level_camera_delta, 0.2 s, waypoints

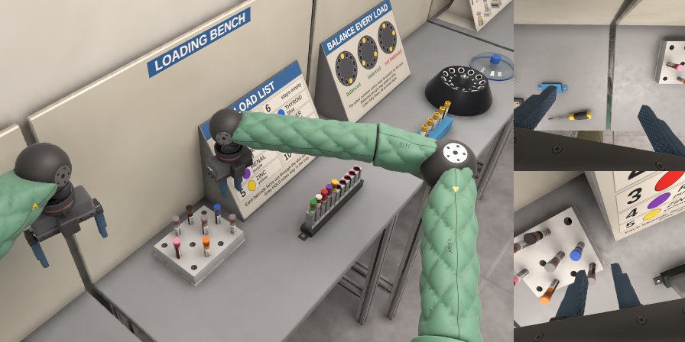R -65 980 937, 1 100 -1, 79 0 61, 33. L -355 814 625, 0 100 0, 80 0 60, 110. Camera 1142, 0 70 72, 100 0 0

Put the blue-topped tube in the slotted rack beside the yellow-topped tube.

R467516491501486501500 L500500500500500500500
